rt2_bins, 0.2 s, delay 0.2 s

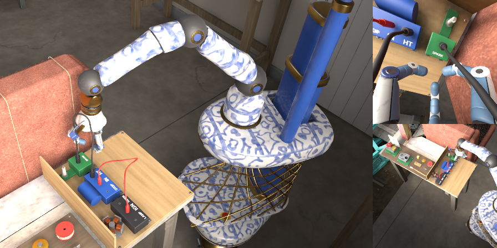R 631 66 812, 6 1 -100, 33 -95 1, 33, tips 0 -24 133, 21 12 133, -21 13 133. Camera 704 959 1787, -29 -66 -70, -95 30 11

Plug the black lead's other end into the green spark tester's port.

0 103 114 125 128 128 128 196 128 128 128 128 128 128 128 128 128
